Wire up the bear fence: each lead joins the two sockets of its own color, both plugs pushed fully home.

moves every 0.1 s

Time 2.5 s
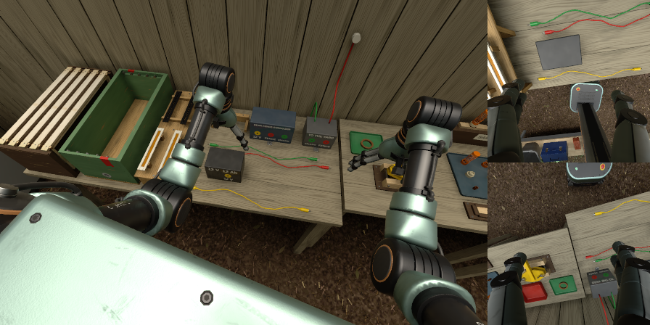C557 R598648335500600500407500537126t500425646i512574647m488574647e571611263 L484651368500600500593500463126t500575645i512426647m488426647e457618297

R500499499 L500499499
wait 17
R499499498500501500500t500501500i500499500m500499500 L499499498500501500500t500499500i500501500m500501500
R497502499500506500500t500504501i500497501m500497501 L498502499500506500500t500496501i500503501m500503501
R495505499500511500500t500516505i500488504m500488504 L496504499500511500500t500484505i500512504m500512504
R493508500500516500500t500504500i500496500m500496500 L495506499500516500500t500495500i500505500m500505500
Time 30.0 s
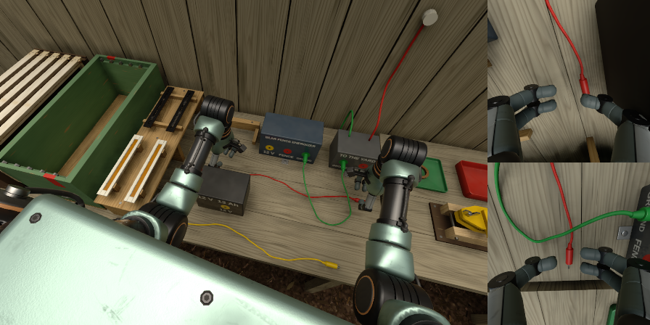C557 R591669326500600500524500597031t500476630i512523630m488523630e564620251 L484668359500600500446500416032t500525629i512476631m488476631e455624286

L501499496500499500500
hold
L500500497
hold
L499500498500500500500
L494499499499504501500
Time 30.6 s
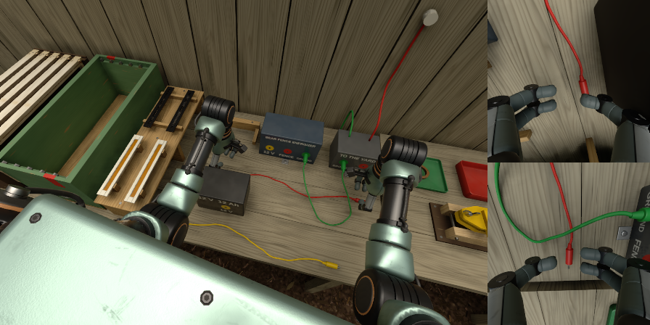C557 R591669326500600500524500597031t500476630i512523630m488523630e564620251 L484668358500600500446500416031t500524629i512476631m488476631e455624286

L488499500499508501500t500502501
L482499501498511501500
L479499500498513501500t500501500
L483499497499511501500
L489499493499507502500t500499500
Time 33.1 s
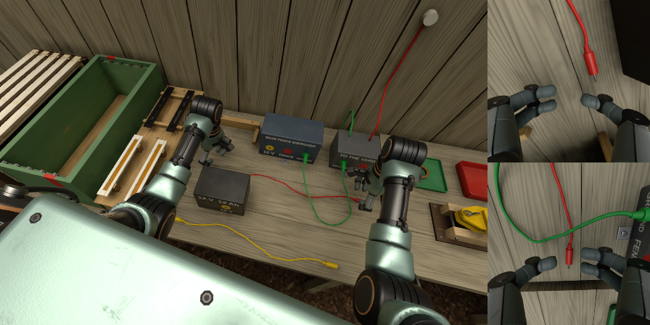C557 R591669326500600500524500597031t500476630i512523630m488523630e564620251 L476673365500600500439500421032t500525630i512476631m488476631e448623291

L519482482500494500500
L520489483500494500500
L516493487500496500500
L509497492500497500500
L504499495
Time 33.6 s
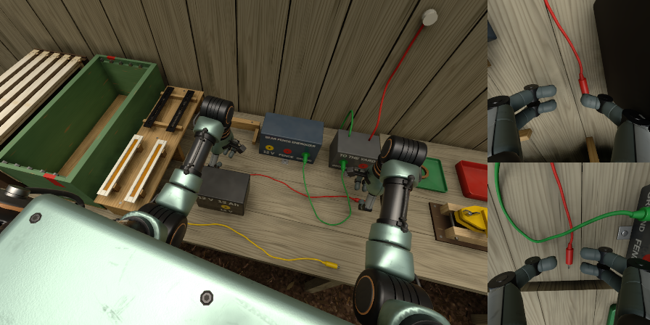C557 R591669326500600500524500597031t500476630i512523630m488523630e564620252 L483669359500600500446501416032t500525630i512476631m488476631e455624286

L502499497
hold
hold
Lt500501500
L499499498500500500500
L494499499499504501500
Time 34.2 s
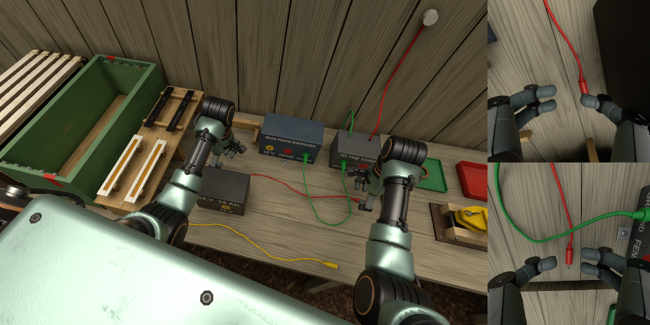C557 R591669326500600500524500597031t500476630i512523630m488523630e564620251 L484668358500600500445500416031t500524630i512476631m488476631e455624285

L488499500499508501500
L482499500498511501500
L480499499498513501500
L483499496498511502500
L489499494499508502500
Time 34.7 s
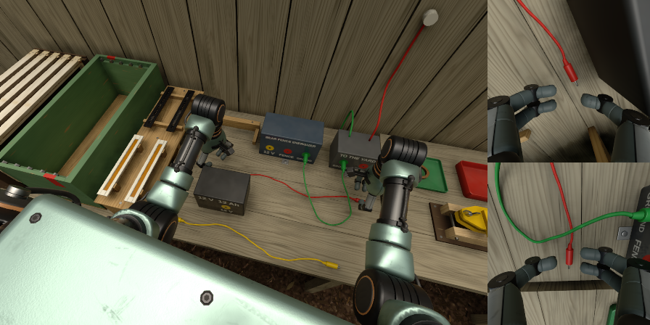C557 R591669326500600500524500597031t500476630i512523630m488523630e564620251 L476669358497600496430495429032t500525630i512476631m488476631e450624287

L495498495500504501500
L498498497500502500500
hold
L499500499
hold
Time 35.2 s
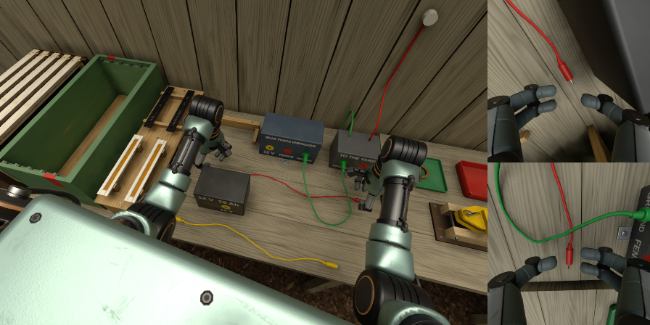C557 R591669326500600500524500597031t500476630i512523630m488523630e564620252 L475668357497600496428495431032t500525630i512476631m488476631e449625286

hold
L498502499502495499500
L495506498503490498500
L494514498503490498500
L496520499502493498500
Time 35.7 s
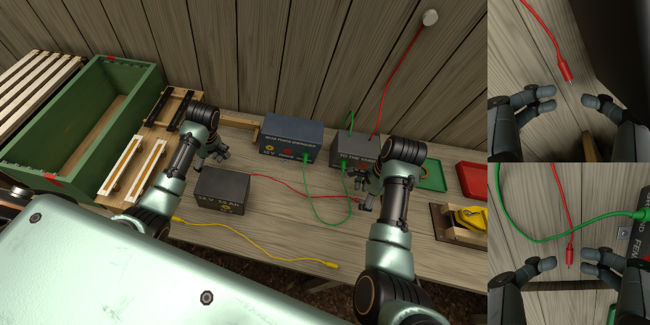C557 R591669326500600500524500597031t500476630i512523630m488523630e564620252 L473673357499600499436499423032t500525630i512476631m488476631e446625284

L498520499501496499500
L500513500
L502506503
L503501508
L503499514
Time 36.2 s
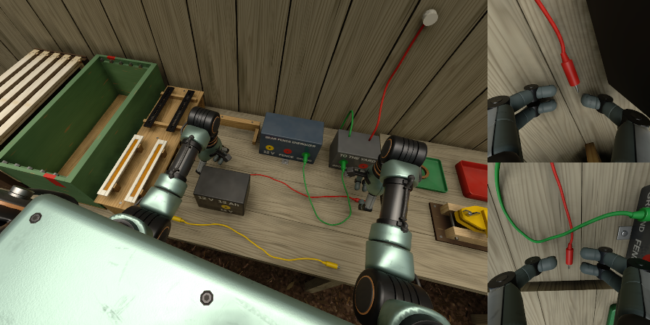C557 R591669326500600500524500597031t500476630i512523630m488523630e564620252 L473678360500600500438500421032t500525630i512476631m488476631e446625284

L504499516
L504499516
L504497512
L502488506
L503479499501499500500
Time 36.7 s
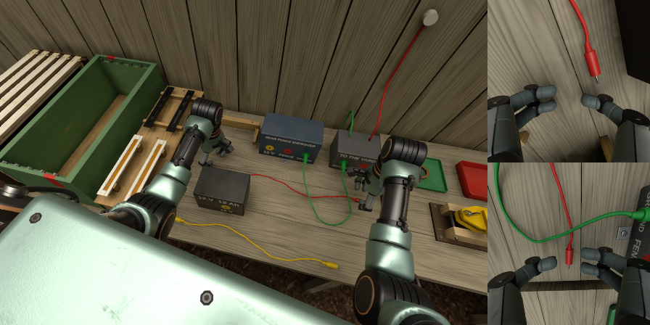C557 R591669326500600500524500597031t500476630i512523630m488523630e564620251 L475675366500600500438500421032t500525630i512476631m488476631e448623291

L511477490501496500500
L520481483500494500500
L520488483500494500500
L516494487500495500500
L509498491
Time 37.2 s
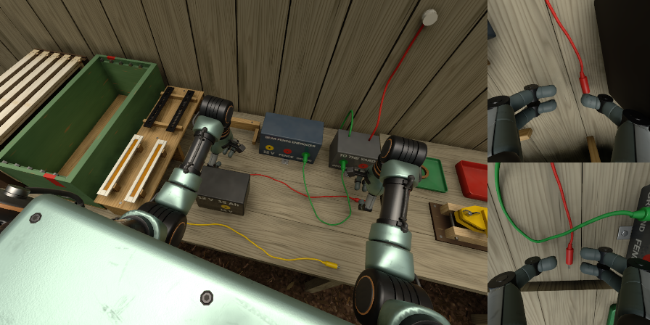C557 R591669326500600500524500597031t500476630i512523630m488523630e564620252 L483669359500600500446500416032t500525630i512476631m488476631e454624286

L504498495
hold
L500499498500499500500
L500499498500499500500
hold
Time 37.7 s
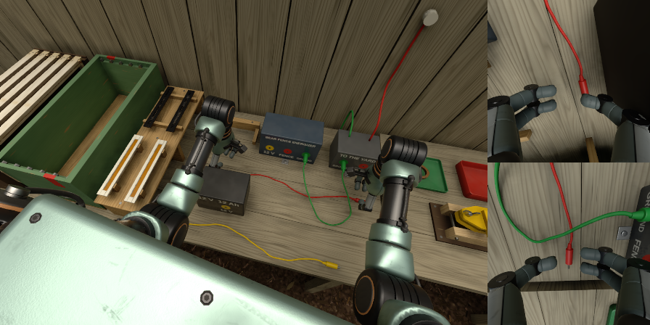C557 R591669326500600500524500597031t500476630i512523630m488523630e564620251 L484668358500600500446500416032t500525630i512476631m488476631e456624285

L499499499500501500500
L494499499500504500500
L488499500499507501500
L483499501498511501500
L480499500498512501500
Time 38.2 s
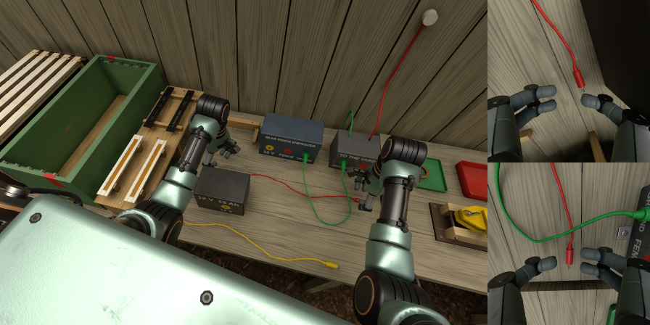C557 R591669326500600500524500597031t500476630i512523630m488523630e564620252 L479668359499600498436497423032t500525630i512476631m488476631e452624287

L483499496498510501500
L489499493499507502500
L495499494500504501500
L498498496500503501500
L498499498
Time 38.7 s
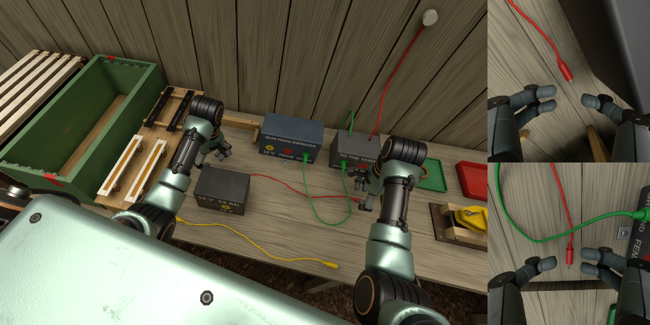C557 R591669326500600500524500597031t500476630i512523630m488523630e564620252 L474668357496600496429495430032t500525630i512476631m488476631e448625286

hold
hold
hold
L505497499499502498500t500504500i500496500m500496500
L510496500498504496500t500510503i500488506m500487506
L515495501497506494500t500513509i500487510m500487510
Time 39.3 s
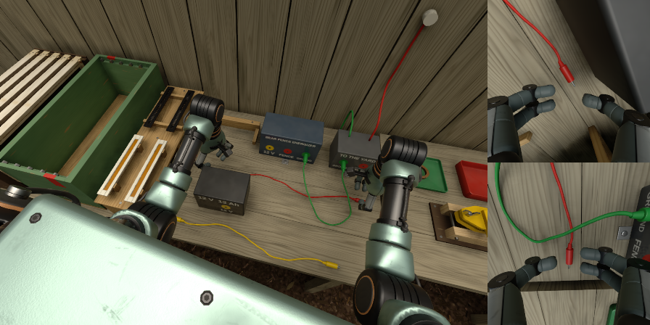C557 R591669326500600500524500597031t500476630i512523630m488523630e564620252 L476668357499600495426495432040t500529630i512472632m488472632e449624287

L517494501497507494500t500513511
L518495498497507493500i500493506m500493506
L517497496496507493500i500496503m500496503
L517498495496508493500
L517499495496508493500i500499501
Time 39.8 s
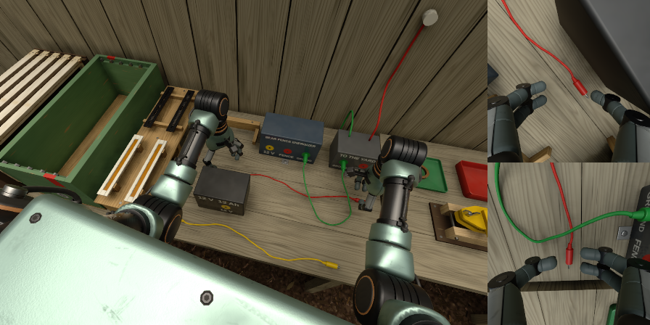C557 R591669326500600500524500597031t500476630i512523630m488523630e564620252 L485666356509599488418501443066t500542642i512459642m488459642e452623290

L514499496496506495500
L509498498497505496500
L505498499
L502499499
hold
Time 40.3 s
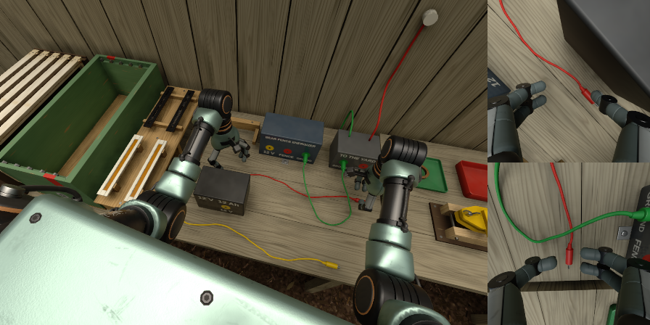C557 R591669326500600500524500597031t500476630i512523630m488523630e564620251 L490666355514597482414503449066t500542641i512459643m488459642e454622292

hold
hold
L500505496
L500512494
L500517494
L500517497500501500500
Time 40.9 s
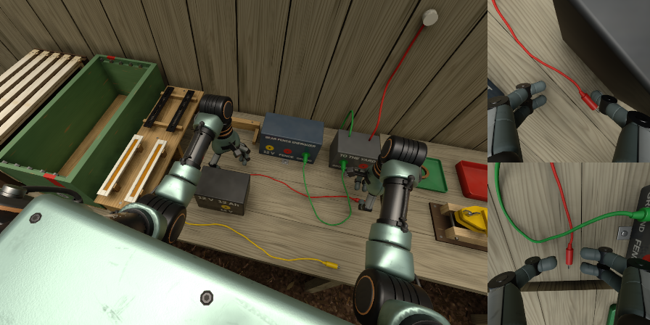C557 R591669326500600500524500597031t500476630i512523630m488523630e564620252 L490671354514597482414503449066t500542641i512459643m488459642e454623290

L500513499
L500508500
L501503503
L502500508
L503500514m500500501
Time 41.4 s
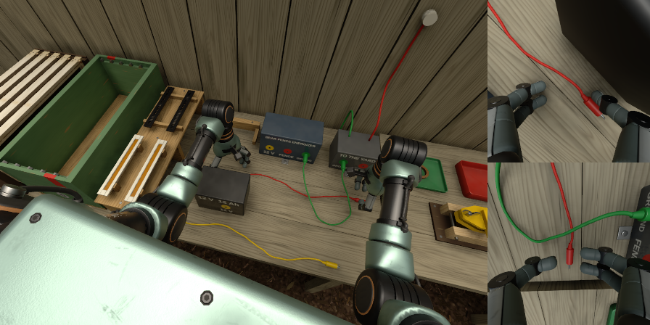C557 R591669326500600500524500597031t500476630i512523630m488523630e564620252 L491675356514597482414503450066t500542641i512459643m488459642e455622292

R500499500 L503500517
L503500516t500500501
L503499513t500499500i500501499m500499500
L501491507500499500500
L499484501501497500500t500497497i500504495m500503495
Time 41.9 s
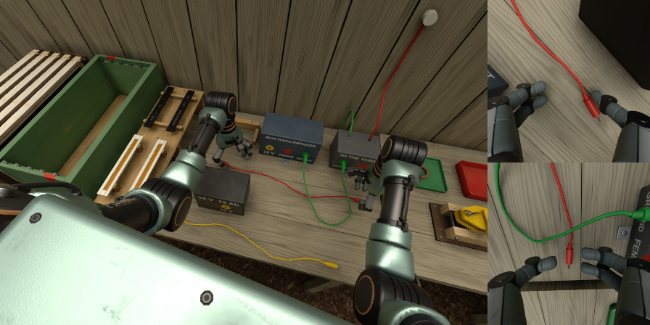C557 R591669326500600500524500597031t500476630i512523630m488523630e564620252 L492674363514597482414503449065t500542641i512460642m488460642e457618298

L496483497503491502500t500492492i500512489m500511488
L494488494504486504500t500489489m500511489
L494493494504483505500t500491491i500510493m500510493
L494497495504483505500t500495495i500507498m500508498
L494498495504484505500t500497498i500505499
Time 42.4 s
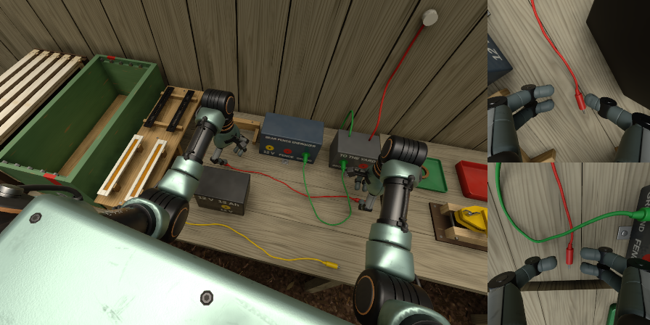C557 R591669326500600500524500597031t500476630i512523630m488523630e564620252 L490668361511599491428502430039t500529630i512474631m488474631e456621292

L493499495504484506500t500497500
L493499495504483506500t500502503m500501500
L493499495503483506500t500496500
L495499495502487505500
L496499497501491503500
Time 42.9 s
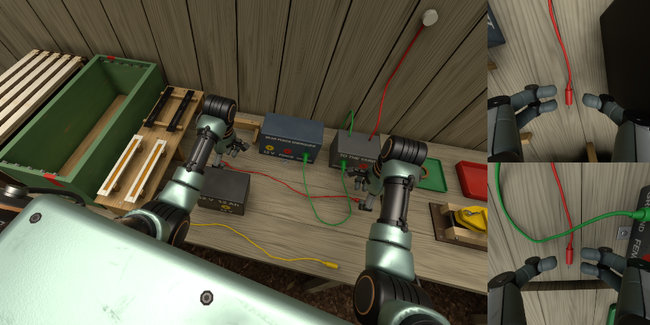C557 R591669326500600500524500597031t500476630i512523630m488523630e564620252 L486668359502600499451500413032t500526630i512476631m488477631e457624287

L498499498501495502500
L498499499
L499499499500499501500
hold
hold
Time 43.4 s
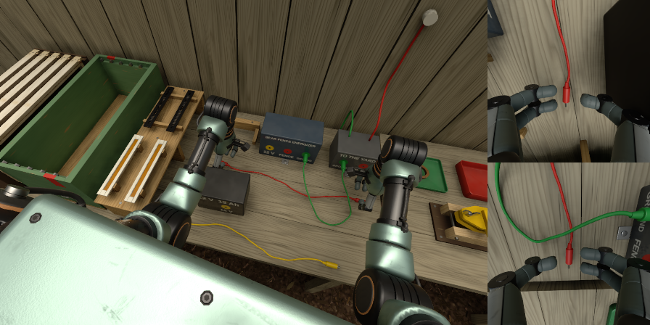C557 R591669326500600500524500597031t500476630i512523630m488523630e564620252 L485668359500600500456500410031t500524629i512476631m488477631e457624286

R502505499500504500500t500503500i500497500m500497500 L497506502t500497500i500503500m500502500
R503513500500508500500t500504498i500496499m500496499 L494513505500499500500t500496498i500504498m500504498
R503520500t500502500i500498500m500498500 L494520504t500490495i500509496m500510496
R501522499t500504498i500496499m500496499 L498521502t500487493i500512495m500513494
R500517498t500501501i500497501m500497501 L500517499t500499502i500503502m500503502
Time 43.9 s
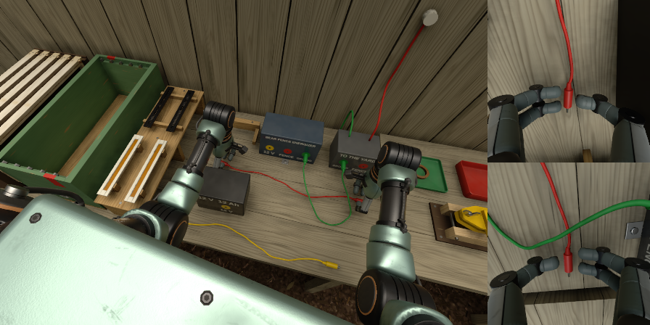C557 R592676326500600499530501595024t500479629i512520630m488520630e565620251 L484676361500600499456499410013t500515625i512484627m488485627e455624287

R500509499501501500500t500503501i500496501m500496501 L500509499t500502504i500501503m500501503
R500503499t500503501i500496501m500496501 Lt500508506i500501504m500496504
R500501499t500504500i500495500m500495500 L500501499t500505502i500504501
Rt500504500i500495500m500495500 L500500499i500504501
Ri500495500m500495500 Li500505500
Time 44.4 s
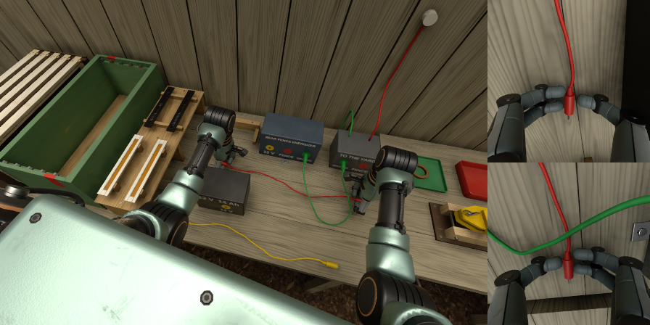C557 R592679326500600500531500595013t500484629i512514630m488514630e565620251 L484679361500600500456500410016t500520629i512488630m488485630e456624287

Rt500503500i500495500m500495500 Li500505500
Rt500498500i500495500m500501500 Li500505500
Ri500495500 Li500504500
Rt500507496i500495497m500494497 Lt500492497i500503498m500504498
Rt500517490i500489493m500486493 Lt500483491i500510493m500512494
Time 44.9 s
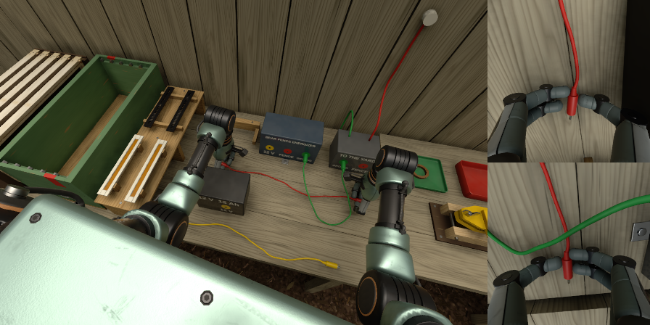C557 R592679326500600500531500595010t500484629i512508630m488512630e565620251 L484679361500600500456500410014t500520629i512494630m488485630e455624287

Rt500524483i500483488m500480488 Lt500475484i500516488m500519489
Rt500524482i500482487m500480487 Lt500482489i500515490m500514492
Rt500523483m500479487 Lt500484491i500514492m500512494
R500496499500498500500t500522484 L501496499501501499500
R500487499500495500500i500481487 L503487498502504499500i500515492m500513494
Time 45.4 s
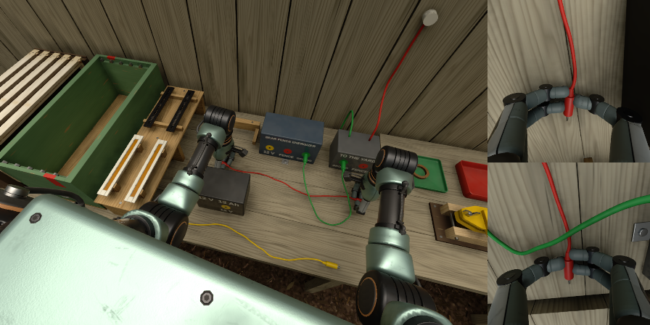C557 R592679326500600500531500595005t500488628i512508629m488511629e565621251 L484679361500600500456500410006t500514627i512493630m488489629e455624286

R501478501500491500500t500523483 L506478497503507498500t500484490i500516491
R501476502500485500500 L512474495505512497500
R502480502500482500500 L517477494506516497500t500482489i500516491m500514493
R502487502500480500500 L520484494506517496500t500482488i500517490m500514492
R503491503500480500500 L521491494505517495500
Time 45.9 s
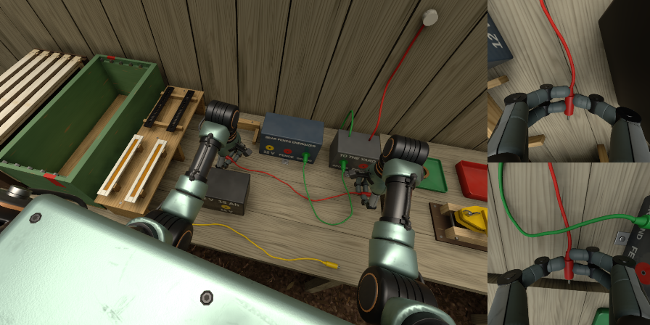C557 R593669327500600500504500600005t500488628i512508630m488511630e566619253 L491668359506599508437510423005t500513629i512494631m488490630e459625282

R502494502500480500500 L520495494505517495500t500480487i500518489m500516491
R501495502500480500500 L520496495505517494500t500480486i500519488
R501496502500480500500 L520497494505517494500t500479485m500516490
R502496502500480500500 L520498494505517493500t500478484i500520487m500517489
R502496502500480500500 L520498494504517493500m500518489
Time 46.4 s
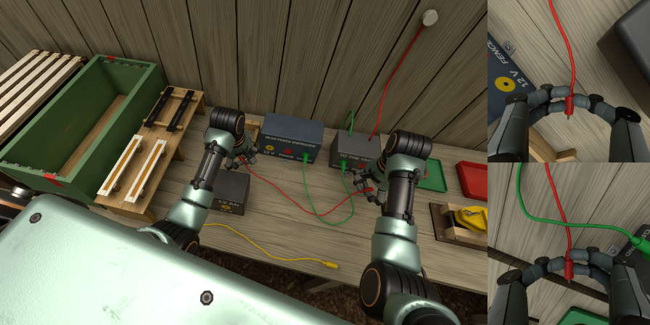C557 R594667329500600500468500595005t500488628i512508630m488511630e567618255 L502666356520597513419523447005t500513629i512494631m488490630e462626276

R502497503500480500500 L521498494504518493500t500478483i500521486m500518488
R501497503500480500500 L521498494503517493500t500477482m500519488
R501497502500480500500 L520498494502517493500i500522485
R501498502500480500500 L520497495502517492500
R502498502500480500500 L520498495502517492500t500476481i500523484m500520487
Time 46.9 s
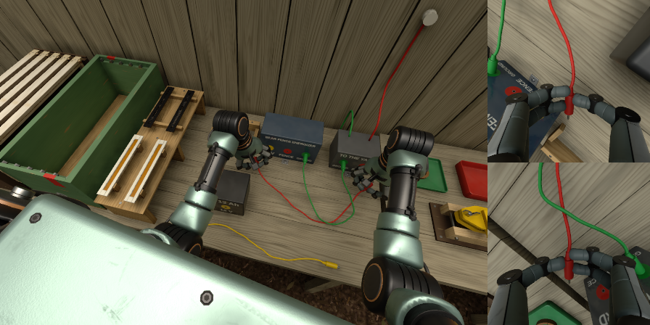C557 R595666331500600499436500577005t500488628i512508630m488511630e568617256 L513666353536593509410537476004t500513630i512494631m488490631e464626276

R502498502500480500500 L520498495502517492500t500475480m500520486
R502497502501481500500 L520497495501517492500i500523483m500521486
R501497502501480500500 L521497495500518492500t500474479
R501498502500480500500 L520498495500517493500
R501498502500480500500 L520498495500517492500
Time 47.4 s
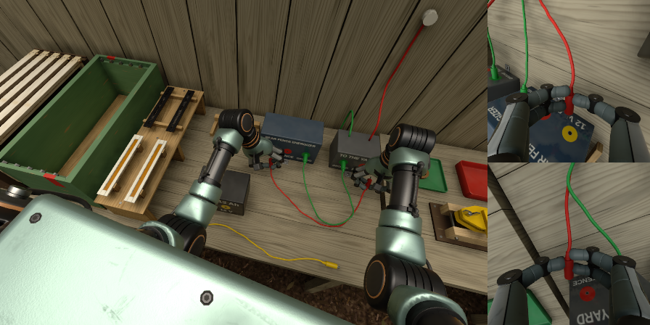C557 R596665332500600500413500549005t500488628i512508630m488511630e569616258 L525665351549587496413549505004t500513630i512494632m488490631e466624280

R502498502500482500500 L518498495499516493500
R501498501500486500500 L515498496499513494500
R501498501500490500500 L511498497499509496500
R500498500500493500500 L506499498499505498500
L503498499500502499500
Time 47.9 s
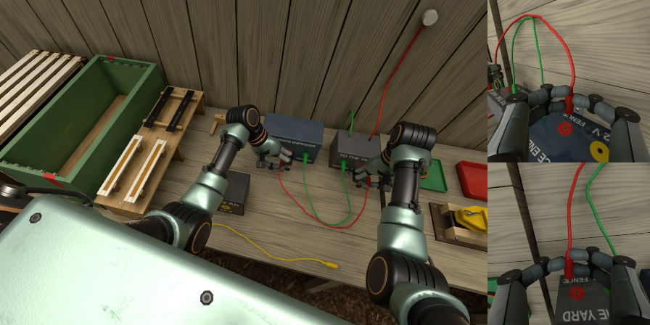C557 R597665333500600500404500527005t500488628i512508630m488511630e569615259 L532664349555582484421557521004t500513630i512494632m488490631e468622285

R499499499500499500500
hold
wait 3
L499500499
hold
hold
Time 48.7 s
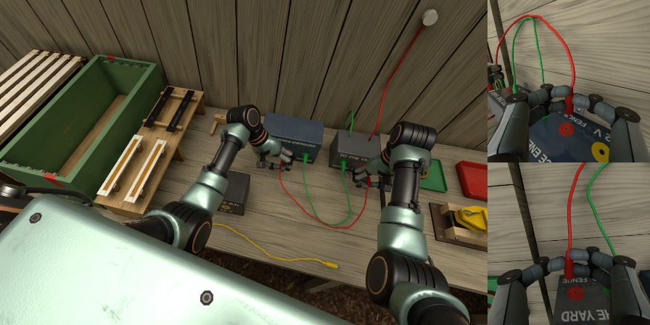C557 R597665333500600500403500526005t500488628i512508630m488511630e570615259 L532665349555582484421557521004t500513630i512494632m488490631e468622285

hold
R498503507500499500500 L505503506
R497506514501498500500 L511506513501498499500
R498505516501498500500 L511506516
R500503513 L507504513
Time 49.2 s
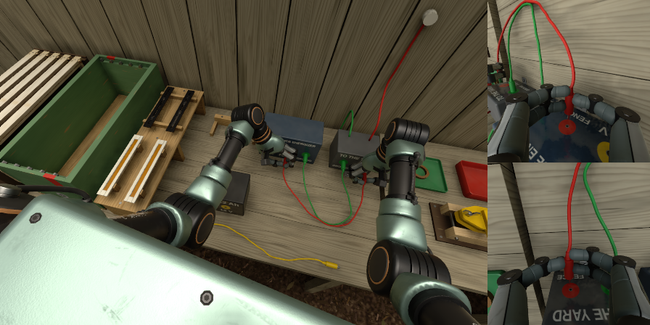C557 R596667339500600500403500524005t500488628i512508630m488511630e570612262 L536667354556582486421558521004t500513630i512494632m488490631e470619289

R500501507 L503500508
R500500503 L501499503
L500499500501499500500
R500498500
hold
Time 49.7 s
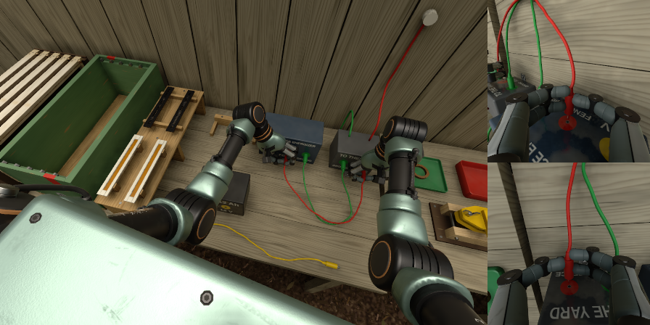C557 R596668341500600500403500524005t500488628i512508630m488511630e570610265 L537667356556582487421558520004t500513630i512494632m488490631e471618291

hold
R500499500 L500499500
R501499502 L501498502
R501498503 L501498504
R501499505 L501499505
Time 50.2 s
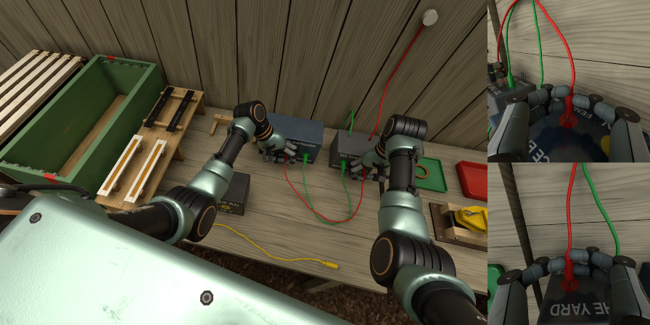C557 R597668342500600500403500524005t500488628i512508630m488511630e571609266 L537667357556582486421558520004t500513630i512494632m488490631e471617292

R502499506 L501499506
R502499507 L502499509500500500500
hold
R501498504
hold
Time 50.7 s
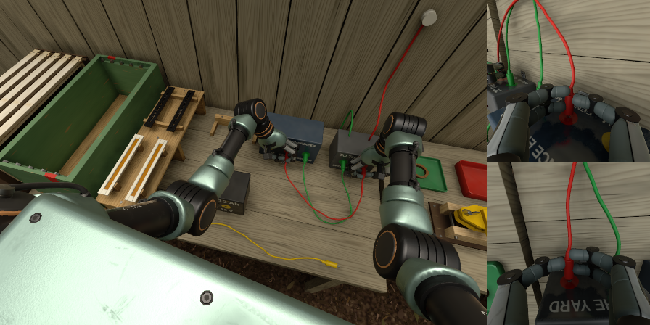C557 R597668344500600500403500524005t500488628i512508630m488511630e572607269 L538667360556582486421558520004t500513630i512494632m488490631e472616296

L501499504
hold
R502498506 L501499506
R502498508 L501498508
R502497508 L502498510
R503497509 L502498512
